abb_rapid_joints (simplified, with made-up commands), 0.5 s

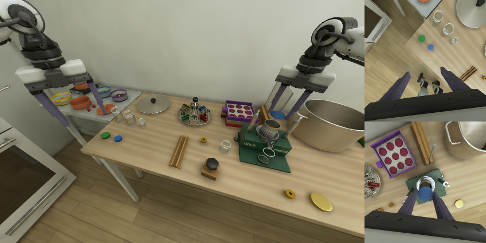R joints 107 50 -96 70 -82 100 -115, 540 -386 205, 0 0 -100, -71 -70 0, 51. L joints 121 54 -106 89 -72 99 -111, 480 332 237, 0 0 -100, 58 -82 0, 103. Torso joints 402. Base. Head 0 41. Camera 154 0 498, 75 0 -66, 0 -100 0
T_ROB_R: MoveAbsJ [106.9,50.2,-95.8,69.7,-82.3,100.3,-114.8], v10, fine, tool0;
T_ROB_R: g_MoveTo 50.5;
T_ROB_L: MoveAbsJ [120.6,53.8,-106.4,88.5,-72.4,99.1,-111.2], v10, fine, tool0;
T_ROB_L: g_MoveTo 102.5;
Set_torso [401.7];
Set_base [0.0,0.0,0.0];
Set_head [0.0,41.4];

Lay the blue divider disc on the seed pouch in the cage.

T_ROB_R: MoveAbsJ [105.2,50.9,-96.1,70.1,-83.0,98.4,-115.1], v40, fine, tool0;
T_ROB_R: g_MoveTo 47.5;
Set_base [0.1,0.0,0.0];
